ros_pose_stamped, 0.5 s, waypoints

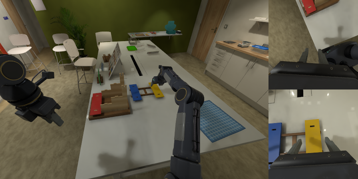R 715 -497 69, 52 -9 -85, -17 -98 0, 83. L 388 147 284, 11 -9 -99, -61 -79 0, 34. Base. Head -21 38. Camera 54 -33 619, 74 -29 -61, -36 -93 0
right_pose: {position: {x: 0.7149, y: -0.4968, z: 0.0693}, orientation: {x: 0.958, y: -0.084, z: 0.273, w: 0.023}}
right_gripper: {position: 0.0829}
left_pose: {position: {x: 0.3884, y: 0.1472, z: 0.2843}, orientation: {x: 0.943, y: -0.324, z: 0.067, w: 0.025}}
left_gripper: {position: 0.0336}
base: {forward: 0.0000, left: 0.0000, turn_left: 0.000}
head: {pan: -0.369, tilt: 0.655}

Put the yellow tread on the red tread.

right_pose: {position: {x: 0.7143, y: -0.4938, z: 0.0200}, orientation: {x: 0.958, y: -0.082, z: 0.275, w: 0.024}}
left_pose: {position: {x: 0.3884, y: 0.1473, z: 0.2842}, orientation: {x: 0.943, y: -0.324, z: 0.067, w: 0.026}}
